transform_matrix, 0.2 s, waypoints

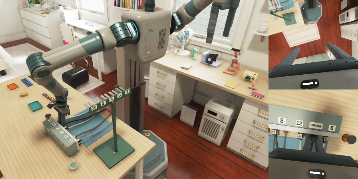R -155 -576 43, 1 -19 -98, -99 -11 1, 17. L 521 -23 719, 0 0 -100, 0 100 0, 128. Base. Camera 913 -833 979, -64 55 -54, 65 76 0
right matrix: 0.110 -0.994 0.014 -0.155 -0.976 -0.111 -0.190 -0.576 0.190 0.007 -0.982 0.043; gripper: 0.017
left matrix: -1.000 -0.001 0.002 0.521 -0.001 1.000 -0.004 -0.023 -0.002 -0.004 -1.000 0.719; gripper: 0.128
base: 0.000 0.000 0.000

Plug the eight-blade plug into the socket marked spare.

right matrix: 0.110 -0.994 0.017 -0.154 -0.970 -0.111 -0.218 -0.593 0.219 0.007 -0.976 0.043; gripper: 0.000
left matrix: -1.000 -0.001 0.001 0.521 -0.001 1.000 -0.003 -0.025 -0.001 -0.003 -1.000 0.719
base: 0.000 0.000 0.001
